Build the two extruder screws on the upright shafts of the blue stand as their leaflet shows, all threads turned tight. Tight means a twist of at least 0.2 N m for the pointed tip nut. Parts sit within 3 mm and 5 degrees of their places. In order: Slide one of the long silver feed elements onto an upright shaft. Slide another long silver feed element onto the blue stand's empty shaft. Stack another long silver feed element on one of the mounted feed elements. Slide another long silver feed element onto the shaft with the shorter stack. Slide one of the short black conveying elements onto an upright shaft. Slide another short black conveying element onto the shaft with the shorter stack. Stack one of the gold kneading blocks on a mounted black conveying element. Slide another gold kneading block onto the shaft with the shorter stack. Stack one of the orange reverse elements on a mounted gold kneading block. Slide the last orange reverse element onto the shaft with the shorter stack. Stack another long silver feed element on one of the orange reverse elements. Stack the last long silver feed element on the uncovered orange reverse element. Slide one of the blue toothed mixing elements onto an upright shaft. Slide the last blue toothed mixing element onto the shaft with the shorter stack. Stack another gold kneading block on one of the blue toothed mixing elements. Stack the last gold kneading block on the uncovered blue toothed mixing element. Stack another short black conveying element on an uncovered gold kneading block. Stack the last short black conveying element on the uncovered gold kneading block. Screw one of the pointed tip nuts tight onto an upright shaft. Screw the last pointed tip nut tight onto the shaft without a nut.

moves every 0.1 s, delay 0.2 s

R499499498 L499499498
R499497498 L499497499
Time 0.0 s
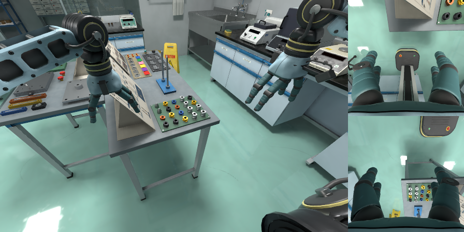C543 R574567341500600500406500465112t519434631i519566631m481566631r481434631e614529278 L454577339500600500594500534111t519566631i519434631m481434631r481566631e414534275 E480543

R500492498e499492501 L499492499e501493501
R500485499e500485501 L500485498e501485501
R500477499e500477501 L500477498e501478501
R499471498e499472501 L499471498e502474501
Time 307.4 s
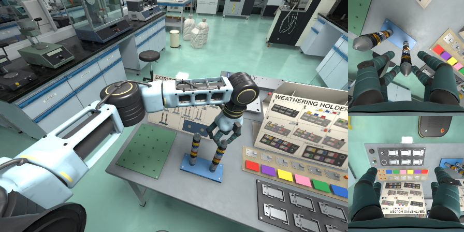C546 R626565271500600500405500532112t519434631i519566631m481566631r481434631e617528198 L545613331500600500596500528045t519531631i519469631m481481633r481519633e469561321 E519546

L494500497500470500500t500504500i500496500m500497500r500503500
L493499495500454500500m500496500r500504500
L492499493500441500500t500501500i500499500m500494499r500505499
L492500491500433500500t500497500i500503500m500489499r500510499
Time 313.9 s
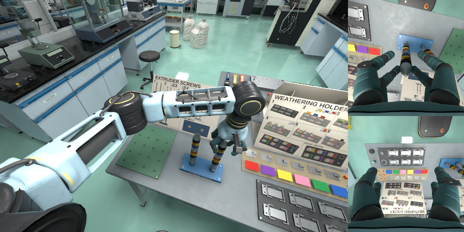C546 R626566272500600500405500532112t519434631i519566631m481566631r481434631e617529198 L545614322500600500404500527045t519531631i519469631m481482632r481518632e469569320 E519546

L492499508500569500500e495491503
L494499510501569500500e499492502
L496499510501570500500e499494501
L499499510501570500500e502492501
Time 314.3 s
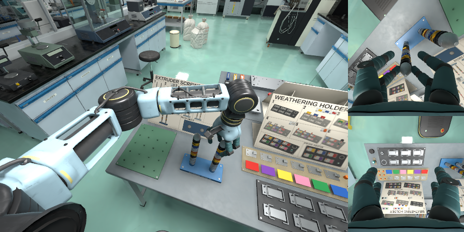C546 R626566272500600500405500532112t519434631i519566631m481566631r481434631e617529198 L542614325500600500460500591045t519531631i519469631m481482632r481518632e466566321 E519546

L501499510500570500500
L503499509500569500500
L505499508501568500500
L506499505501562499500
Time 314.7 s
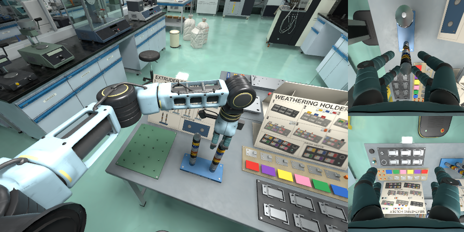C546 R626565271500600500405500532112t519434631i519566631m481566631r481434631e617528197 L542613329500600499546501589045t519531631i519469631m481482632r481518632e466563322 E519546

L505499503501552499500
L503499501500533499500
hold
hold
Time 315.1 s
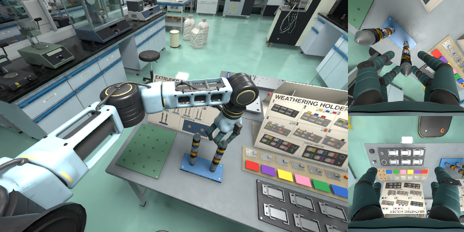C546 R626565271500600500405500532112t519434631i519566631m481566631r481434631e617528197 L544613331500600500594500535045t519531631i519469631m481482632r481518632e468562321 E519546

hold
hold
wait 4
L498498499500498500500m500501500r500498500
L497498498500495500500m500499500r500499500
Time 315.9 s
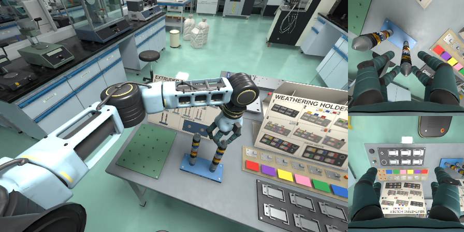C546 R626565271500600500405500532112t519434631i519566631m481566631r481434631e617528197 L545613331500600500596500529045t519531631i519469631m481482632r481518632e469562321 E519546

L496499497500484500500t500502500i500498500m500498500r500502500e499498500
L494499497500470500500t500504500i500496500m500496499r500503499e497499501
L492500495500454500500t500501500i500499500e495500502
L491500493500441500500t500498500i500502500m500498500
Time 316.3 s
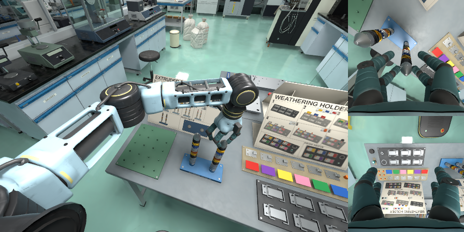C546 R626566271500600500405500532112t519434631i519566631m481566631r481434631e617529197 L544614331500600500591500541047t519532631i519468631m481480632r481521632e468563321 E519546

L492499491500434500500r500501500
L494499489500431500500m500496500r500504500
L496500488500430500500i500501500m500491500r500509500
L499499488499430500500r500508500
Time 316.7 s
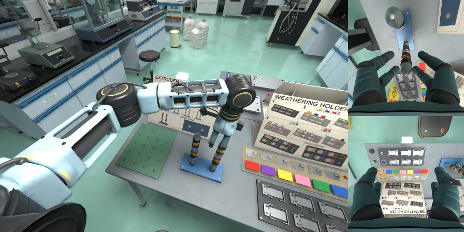C546 R626565271500600500405500532112t519434631i519566631m481566631r481434631e617528197 L542613328500600500540500592046t519531631i519469631m481477632r481523631e466563322 E519546

L501500489499430500500m500495500e505504498
L503500490499431500500
L505499491500431500500
L507499492500430500500
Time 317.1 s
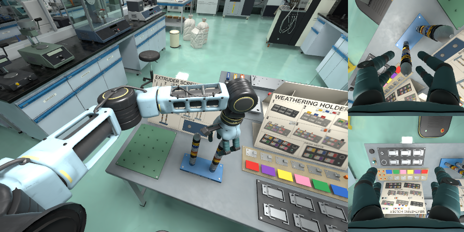C546 R626566271500600500405500532112t519434631i519566631m481566631r481434631e617529198 L542613325500600500454500589045t519531631i519469631m481470632r481531631e465566322 E519546

L509500494500430500500
L509500496499430500500
L510499500500431499500e511502495
L509500501500431499500
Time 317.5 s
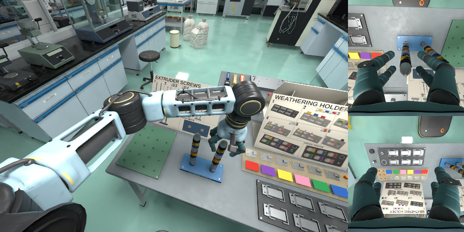C546 R626566272500600500405500532112t519434631i519566631m481566631r481434631e617529198 L545613322499600500402499520045t519531631i519469631m481469632r481531631e469568320 E519546

L508499504500431500500
L507499506500430500500
L505499508501430500500
L504500509501431500500
